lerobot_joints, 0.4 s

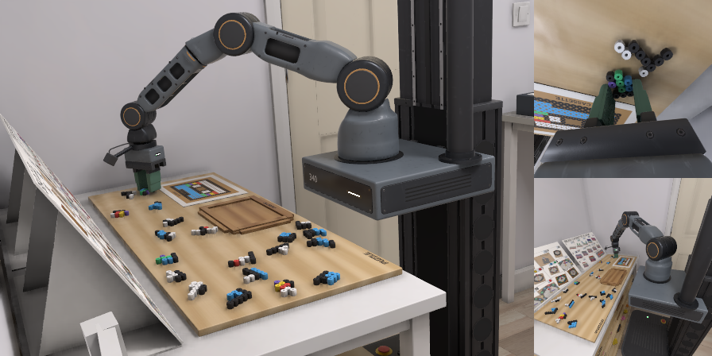R joints 42 59 69 0 52 -73, 485 -386 812, -1 0 -100, 51 -86 0, 29. Torso joints 485. Base. Camera 832 1145 1208, -40 -88 -25, -90 43 -8
{"j1.pos": 42.2, "j2.pos": 59.2, "j3.pos": 68.6, "j4.pos": -0.5, "j5.pos": 52.4, "j6.pos": -72.7, "grip.pos": 31, "t1.pos": 484.9, "forward.pos": 0.0, "left.pos": 0.0, "turn_left.pos": 0.0}

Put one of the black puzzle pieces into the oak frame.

{"j1.pos": 42.2, "j2.pos": 56.5, "j3.pos": 69.2, "j4.pos": -0.5, "j5.pos": 54.5, "j6.pos": -72.7, "grip.pos": 25, "t1.pos": 484.9, "forward.pos": 0.0, "left.pos": 0.0, "turn_left.pos": 0.0}
